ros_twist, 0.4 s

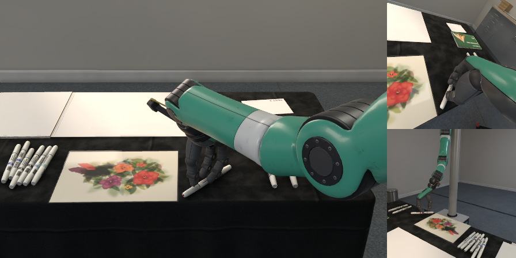R 721 320 774, -4 16 -99, 74 -66 -14, 22, tips 22 37 153, 30 79 154, 5 79 154. Camera -99 350 1388, 86 -1 -51, -1 -100 0

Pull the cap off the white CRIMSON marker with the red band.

twist: {linear: {x: -0.002, y: -0.001, z: -0.032}, angular: {x: 0.00, y: 0.00, z: 0.00}}
gripper: {position: 0.023}
thumb: {thumb_x: 0.000, thumb_y: 0.000, thumb_z: 0.000}
index: {index_x: 0.000, index_y: 0.000, index_z: 0.000}
middle: {middle_x: 0.000, middle_y: 0.000, middle_z: 0.000}
